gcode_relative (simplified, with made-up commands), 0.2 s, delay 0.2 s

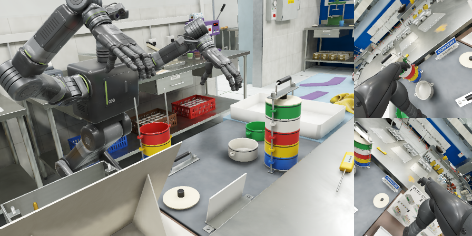R 551 -324 397, 0 0 -100, 100 0 0, 96, tips 15 -36 106, 21 130 107, 4 130 108, -13 130 105, -31 124 85. L 606 38 283, -1 0 -100, -99 17 1, 96, tips 15 26 115, 21 -119 116, 4 -120 117, -13 -120 113, -28 -116 93. Base. Camera 1108 -821 542, -59 73 -34, 79 61 -9

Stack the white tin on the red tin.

T2 G91 G1 X18.5 Y14.7 Z-38.1
